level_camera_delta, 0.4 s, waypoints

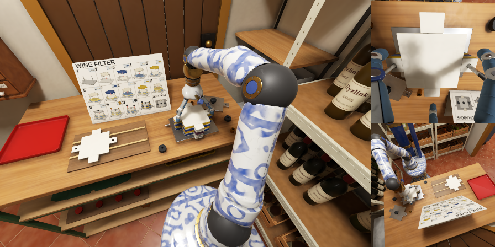R 29 491 527, 0 100 -4, -98 1 20, 142, tips 0 -96 137, 83 48 138, -83 48 138. Base. Camera 593, 0 74 67, 100 0 0

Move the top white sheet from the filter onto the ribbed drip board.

R500510500500500500500t500515509i488493508m517491509
